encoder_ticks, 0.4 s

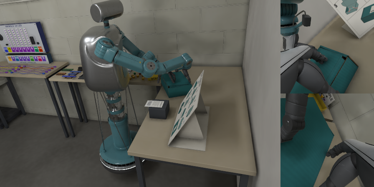R joints 62 7 -49 50 74 -65 -76, 597 -26 94, 26 3 -96, -8 100 1, 96, tips 16 -9 122, 21 97 126, 4 106 125. L joints 44 2 -67 102 3 -93 57, 427 -71 105, 4 0 -100, -97 23 -4, 96, tips 15 12 123, 22 -104 125, 4 -107 125. Torso joints 345. Base. Camera 348 -1530 811, -7 88 -47, 99 2 -12
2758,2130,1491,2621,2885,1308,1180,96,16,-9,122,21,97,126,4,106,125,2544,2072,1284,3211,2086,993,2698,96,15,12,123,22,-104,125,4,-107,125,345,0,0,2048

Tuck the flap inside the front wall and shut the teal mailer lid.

2757,2125,1483,2608,2875,1311,1180,81,19,-8,123,23,91,128,4,106,125,2517,2067,1270,3219,2078,981,2710,96,16,12,123,21,-106,124,5,-105,126,344,0,0,2048
